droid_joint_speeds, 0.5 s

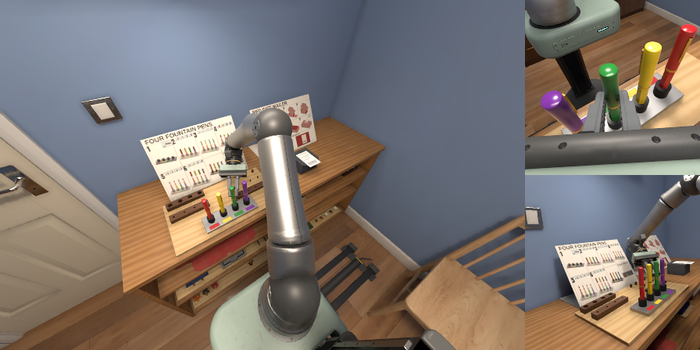R joints 27 48 21 88 7 100 -157, 444 -31 121, -74 43 -52, 50 87 1, 16. Torso joints 477. Base. Camera 0 107 690, 59 -37 -71, -53 -85 0

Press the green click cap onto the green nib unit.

[-0.01, 0.02, -0.01, 0.01, -0.01, -0.03, 0.01, 0.92, -0.001, 0.000, 0.000, 0.000]
